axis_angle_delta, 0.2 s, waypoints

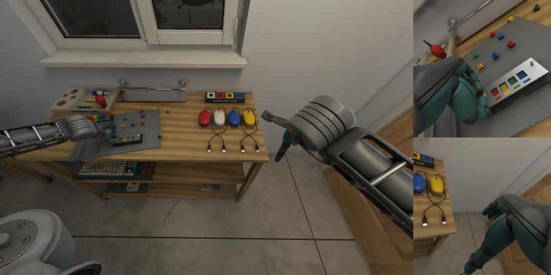R 578 40 236, 0 0 -100, 100 0 0, 96, tips 15 -12 123, 21 106 124, 4 106 125, -13 107 122. L 265 675 28, -1 -1 -100, -64 -77 2, 5, tips 18 -32 106, 18 -60 108, 7 -45 63, -10 -43 56. Camera 216 49 626, 46 40 -80, 66 -76 0

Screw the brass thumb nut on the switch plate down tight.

right position: 0.0 0.0 0.0; rotation: -0.86 -0.43 0.28 0.1
left position: 0.1 -0.1 -0.1; rotation: 0.00 -0.05 -1.00 14.1; gripper: 0.0; thumb: 0.0 -0.5 -0.2; index: 0.1 0.7 -0.3; middle: 0.0 0.0 0.0; ring: 0.0 0.0 0.0
